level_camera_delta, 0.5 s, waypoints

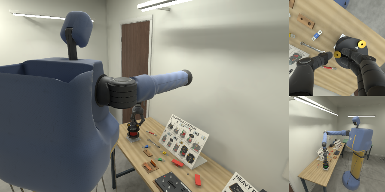R -40 743 1389, 0 100 0, -87 0 50, 25, tips 0 -24 177, 15 23 178, -15 23 178. Base. Camera 1780, 1 32 95, 100 -3 0

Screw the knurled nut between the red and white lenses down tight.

R501499502500387500501t500500500i500499500m500500500 B500500500
